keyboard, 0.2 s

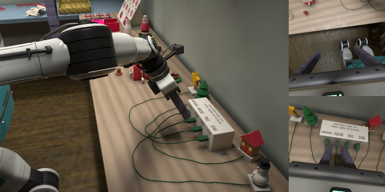R 125 492 723, 49 86 12, 24 0 -97, 32. L -294 269 885, 0 100 0, 26 0 -97, 128. Base. Camera 568, 0 51 86, 100 0 0

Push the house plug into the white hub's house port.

R> a23 r27 s5 z28
